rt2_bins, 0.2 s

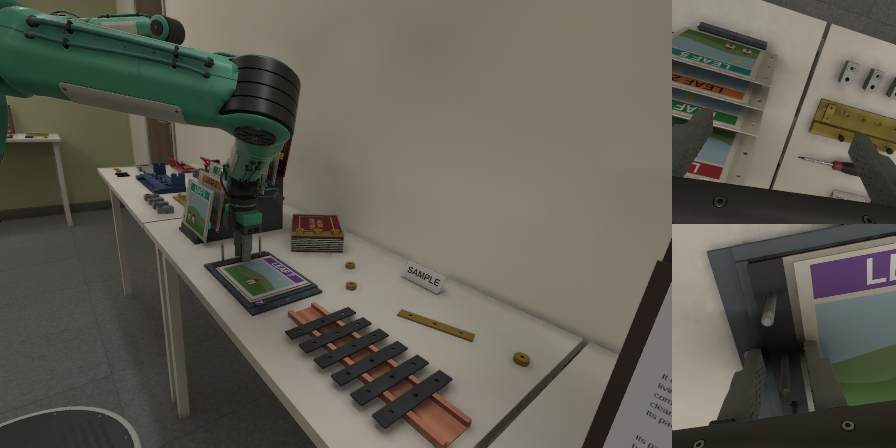R 534 -190 29, -3 1 -100, -10 -99 -1, 32. L 543 198 363, 0 0 -100, 0 100 0, 110. Base. Camera 97 -930 395, 69 66 -31, 71 -71 6

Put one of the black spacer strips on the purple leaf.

0 128 128 128 127 128 128 166 128 128 128 128 128 128 0 128 128 128
